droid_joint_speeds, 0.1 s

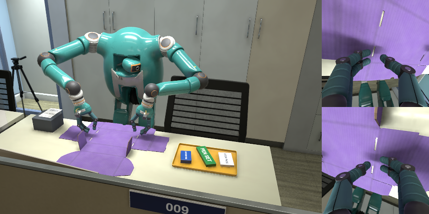R joints 82 53 -77 93 -88 62 -44, 496 -111 44, -3 29 -96, 12 -95 -29, 21, tips 0 -19 146, 12 18 147, -12 18 147. L joints 59 54 -49 105 -107 76 -27, 465 144 42, 5 -29 -96, 13 -95 29, 21, tips 0 19 146, 12 -18 147, -12 -18 147. Torso joints 451. Base. Camera 1747 442 762, -90 -13 -41, -15 99 2

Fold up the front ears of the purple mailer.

[-0.17, 0.64, -0.03, 0.77, -0.20, -0.07, 0.25, 0.84, 0.000, 0.000, 0.000, 0.000, 0.000, 0.000, 0.000, 0.000, 0.000, -0.36, 0.53, 0.10, 0.65, 0.05, -0.04, 0.08, 0.84, 0.000, 0.000, 0.000, 0.000, 0.000, 0.000, 0.000, 0.000, 0.000, 0.000, 0.000, 0.000, 0.00]
